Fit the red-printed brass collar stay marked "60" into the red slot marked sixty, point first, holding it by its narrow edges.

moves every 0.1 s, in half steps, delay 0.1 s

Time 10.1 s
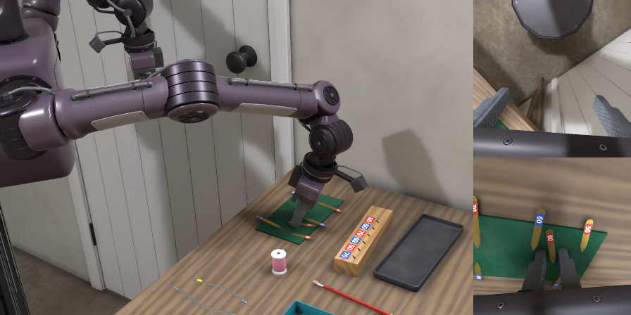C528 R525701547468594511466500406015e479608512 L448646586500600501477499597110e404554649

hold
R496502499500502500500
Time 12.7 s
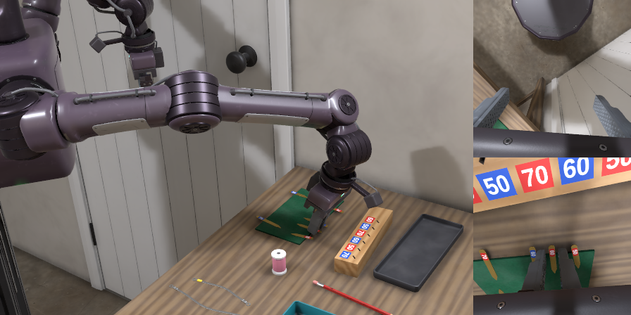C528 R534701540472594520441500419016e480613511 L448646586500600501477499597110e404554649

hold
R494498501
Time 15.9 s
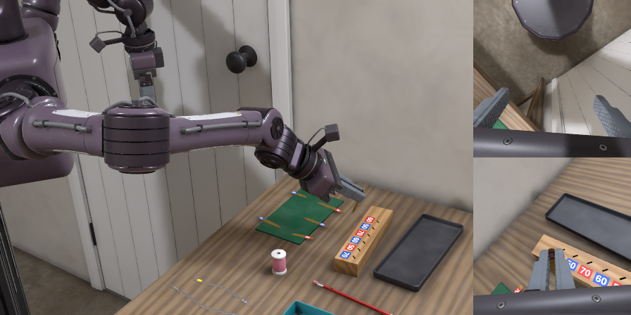C528 R558680536578560517512512401007e463607467 L448646586500600500477499597110e404554649

R533500494492480455500e489554480
R526506494495486465500e498546492
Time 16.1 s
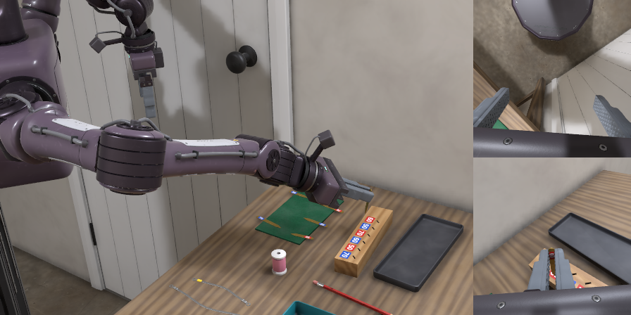C528 R562680536586545522522505403007e461613463 L448647586500600501477499597110e404555649

R515508496498492479500e503530502
R504512501498496492500e504522505
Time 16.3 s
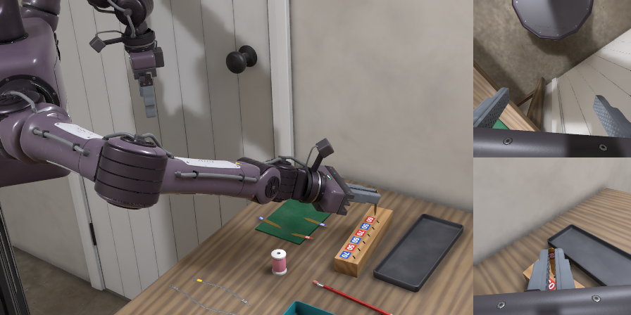C528 R565681535590536525526501403007e460618462 L448646586500600501477499597110e404554649

R501506503
hold
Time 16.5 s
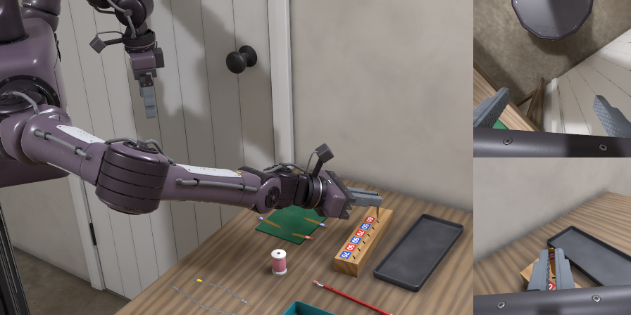C528 R565682535590534526527501404007e461620462 L448646586500600501477499597110e404554649

hold
hold
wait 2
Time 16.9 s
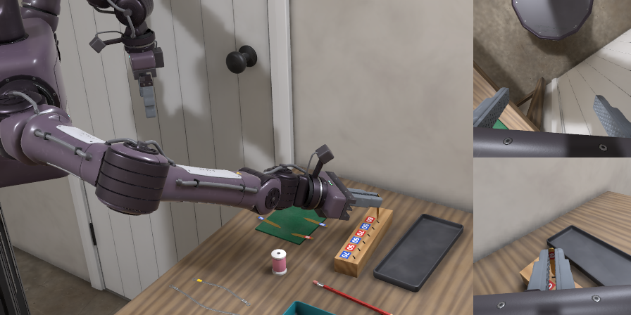C528 R565682535590534526527501404007e461620462 L448646586500600501477499597110e404554649

R501496503
hold
hold
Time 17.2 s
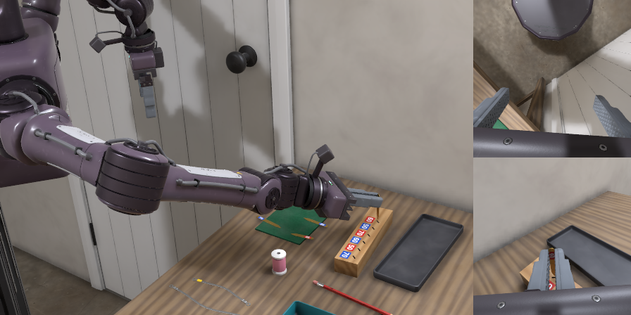C528 R565682535590534526527501404007e461620462 L448646586500600501477499597110e404554649

hold
R496500502500504500500
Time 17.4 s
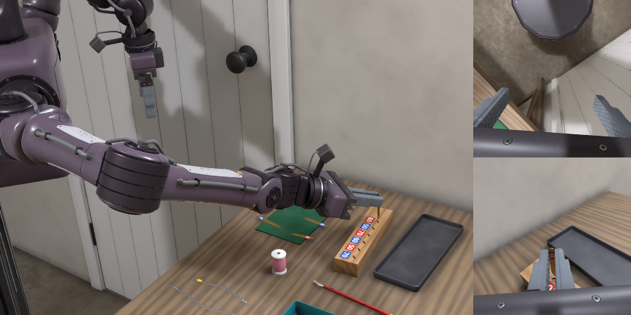C528 R566682535590534526527501404007e461620462 L448646586500600501477499597110e404554649

R496504502497508501500
R496508502497508501500
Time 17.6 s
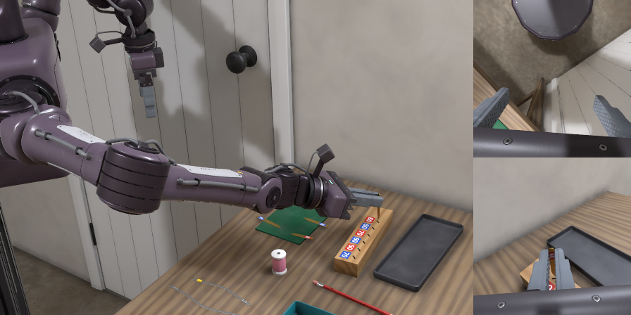C528 R566682535590534525527501404007e461620463 L448646586500600501477499597110e404554649

R497506501500506500500
R497504501
